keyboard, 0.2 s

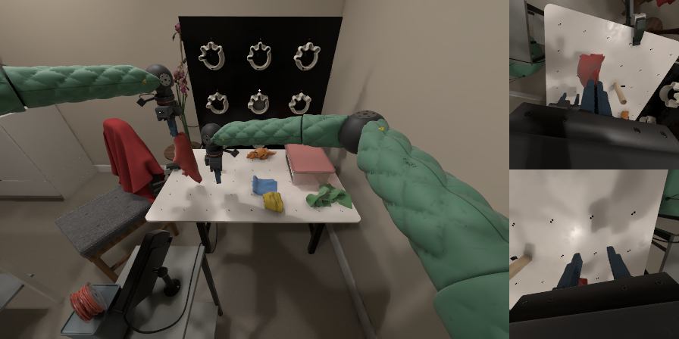R -160 525 646, 0 100 0, 14 0 -99, 45. L -332 338 706, 0 100 0, 0 0 100, 3. Base. Head 2 36. Camera 636, 0 60 80, 100 0 0

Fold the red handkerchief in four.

L> d5 r25 s4
